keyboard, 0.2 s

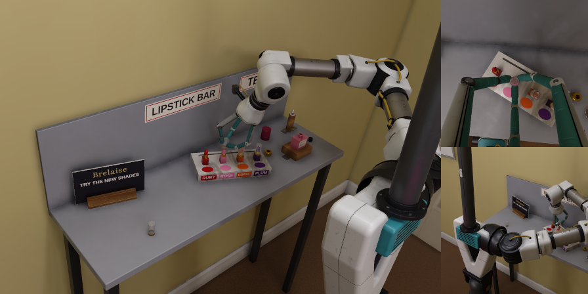R 104 744 1122, -33 89 30, 92 23 32, 13, tips 0 -13 198, 12 6 199, -10 7 198. Base. Camera 858, 6 56 82, 99 -11 0

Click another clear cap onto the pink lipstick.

> f12 z10
